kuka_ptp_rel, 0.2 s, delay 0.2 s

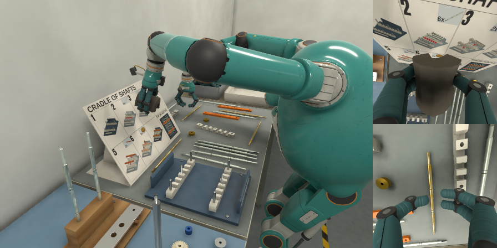R joints 108 48 -102 68 106 -68 43, 608 -194 55, 1 -1 -100, 100 -7 1, 20, tips 0 -19 129, 12 18 131, -12 18 131. L joints 111 73 -82 96 -87 78 -36, 578 252 221, 26 0 -97, 10 -99 3, 28, tips 0 26 146, 12 -19 147, -12 -19 147. Torso joints 437. Base. Camera 128 962 554, 35 -83 -43, -92 -39 1

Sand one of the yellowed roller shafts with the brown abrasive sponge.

R: GRIP(19.8)
L: PTP_REL {A1 -0.08, A2 0.17, A3 0.02, A4 0.23, A5 -0.22, A6 -0.26, A7 -0.15}
L: GRIP(24.2)
